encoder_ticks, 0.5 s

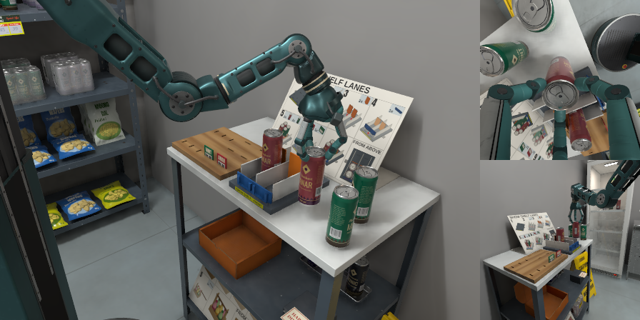R joints -7 36 81 -21 -82 -151, 620 28 190, 0 0 -100, -90 43 0, 47, tips 0 -31 152, 28 16 152, -28 16 152. Torso joints 833. Base. Camera 357 -748 600, 9 87 -48, 100 -10 2
1967,2458,2971,1813,1112,330,47,0,-31,152,28,16,152,-28,16,152,833,0,0,2048

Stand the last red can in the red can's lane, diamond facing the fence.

1825,2402,3236,1706,859,376,32,0,-10,144,4,2,140,-4,3,140,834,0,0,2048
